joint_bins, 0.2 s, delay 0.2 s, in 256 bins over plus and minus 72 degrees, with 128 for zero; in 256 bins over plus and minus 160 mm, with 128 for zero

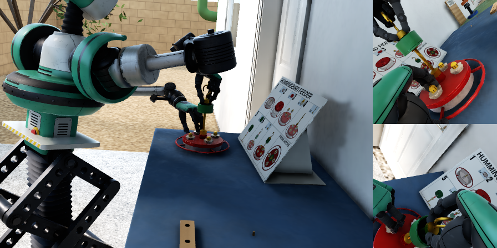R joints 138 68 -117 133 68 -78 80, 460 -215 185, 3 0 -100, 97 -22 3, 14, tips 13 30 123, 24 58 124, 6 62 125, -10 43 56, -22 42 50. L joints 63 15 -62 74 110 -56 -68, 485 -142 40, -7 -49 -87, 14 85 -50, 58, tips 15 -14 124, 24 -87 126, 6 -87 125, -10 -43 56, -22 -42 51. Torso joints 216. Base. Camera -546 -1076 463, 70 66 -27, 70 -71 7

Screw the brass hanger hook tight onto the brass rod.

128 128 128 128 128 128 128 0 128 128 128 128 127 128 128 128 128 128 128 128 128 128 128 128 128 128 128 128 128 128 115 128 128 128 128 128 128 128 128 128 128 128 128 128 128 128 128 128 128 128
